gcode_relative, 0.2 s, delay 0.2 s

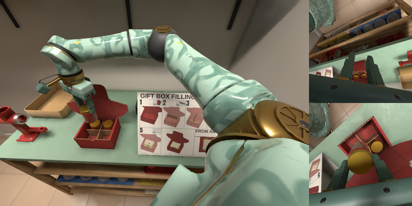R 557 -142 243, 1 4 -100, 97 26 2, 49. L 521 255 237, 2 -39 -92, 100 0 2, 24. Base. Head -48 42. Camera 122 -62 581, 50 -55 -67, -74 -67 0

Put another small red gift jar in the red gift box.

T1 G91 G1 X6.6 Y8.1 Z-25.6 A-0.6 B0.5 C-0.2 S39.0
